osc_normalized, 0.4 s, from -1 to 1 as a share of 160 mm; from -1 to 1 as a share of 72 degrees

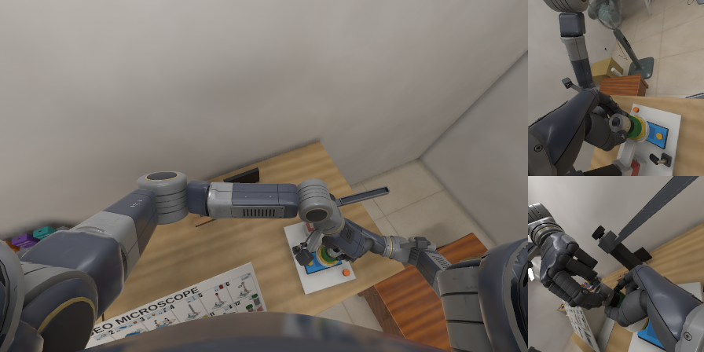R 245 -202 180, -45 89 -7, 89 46 3, 17, tips 17 25 124, 15 67 125, 6 45 63, -10 43 56, -22 41 51. L 237 -193 215, 8 1 -100, 44 90 4, 30, tips 16 -24 124, 24 -68 126, 6 -69 125, -10 -42 57, -22 -42 51. Base. Head 0 60. Camera 99 -2 853, 49 0 -87, 0 -100 0

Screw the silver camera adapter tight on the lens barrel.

[0.000, 0.000, 0.000, 0.000, 0.000, 0.000, 0.97, 0.000, 0.000, 0.000, 0.000, 0.000, 0.000, 0.000, 0.000, 0.000, 0.000, 0.000, 0.000, 0.000, 0.000, 0.000, 0.000, 0.000, 0.004, 0.037, 0.005, -0.629, 0.69, -0.006, 0.020, 0.001, 0.002, -0.008, 0.002, -0.001, -0.007, 0.000, 0.000, -0.006, 0.000, 0.000, 0.001, 0.008, 0.000, 0.000, 0.000, 0.000, 0.000]
